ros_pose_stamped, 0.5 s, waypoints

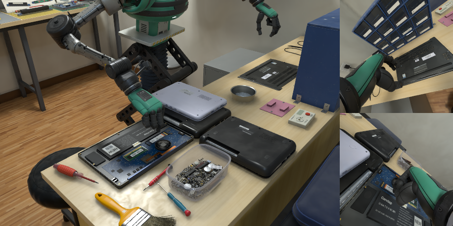R 369 -504 47, 11 3 -99, 99 -10 11, 0, tips 23 46 82, 17 51 125, 6 44 78, -10 40 70, -23 38 64. L 425 287 161, 3 1 -100, -100 1 -3, 40, tips 15 -20 124, 23 -74 125, 6 -74 125, -10 -40 66, -21 -39 60. Base. Camera 871 -1137 584, -50 70 -51, 82 57 -2
right_pose: {position: {x: 0.3689, y: -0.5045, z: 0.0473}, orientation: {x: 0.739, y: 0.672, z: 0.052, w: 0.027}}
right_gripper: {position: 0.0000}
right_thumb: {thumb_x: 0.0232, thumb_y: 0.0457, thumb_z: 0.0816}
right_index: {index_x: 0.0167, index_y: 0.0508, index_z: 0.1254}
right_middle: {middle_x: 0.0062, middle_y: 0.0438, middle_z: 0.0781}
right_ring: {ring_x: -0.0097, ring_y: 0.0397, ring_z: 0.0705}
right_little: {little_x: -0.0230, little_y: 0.0382, little_z: 0.0643}
left_pose: {position: {x: 0.4251, y: 0.2871, z: 0.1615}, orientation: {x: -0.704, y: 0.710, z: -0.007, w: 0.011}}
left_gripper: {position: 0.0397}
left_thumb: {thumb_x: 0.0153, thumb_y: -0.0196, thumb_z: 0.1243}
left_index: {index_x: 0.0234, index_y: -0.0741, index_z: 0.1251}
left_middle: {middle_x: 0.0063, middle_y: -0.0745, middle_z: 0.1251}
left_ring: {ring_x: -0.0100, ring_y: -0.0398, ring_z: 0.0659}
left_little: {little_x: -0.0215, little_y: -0.0392, little_z: 0.0600}
base: {forward: 0.0000, left: 0.0000, turn_left: 0.000}

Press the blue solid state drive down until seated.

right_pose: {position: {x: 0.3682, y: -0.5074, z: 0.0446}, orientation: {x: 0.704, y: 0.696, z: 0.116, w: 0.083}}
right_thumb: {thumb_x: 0.0212, thumb_y: 0.0437, thumb_z: 0.0806}
right_index: {index_x: 0.0177, index_y: 0.0478, index_z: 0.1244}
right_middle: {middle_x: 0.0059, middle_y: 0.0437, middle_z: 0.0747}
right_ring: {ring_x: -0.0099, ring_y: 0.0402, ring_z: 0.0656}
right_little: {little_x: -0.0226, little_y: 0.0391, little_z: 0.0592}
left_pose: {position: {x: 0.4252, y: 0.2872, z: 0.1613}, orientation: {x: -0.704, y: 0.710, z: -0.007, w: 0.011}}
left_gripper: {position: 0.0402}
left_thumb: {thumb_x: 0.0154, thumb_y: -0.0187, thumb_z: 0.1243}
left_index: {index_x: 0.0234, index_y: -0.0739, index_z: 0.1256}
left_middle: {middle_x: 0.0063, middle_y: -0.0746, middle_z: 0.1251}
left_ring: {ring_x: -0.0102, ring_y: -0.0397, ring_z: 0.0657}
left_little: {little_x: -0.0213, little_y: -0.0392, little_z: 0.0601}
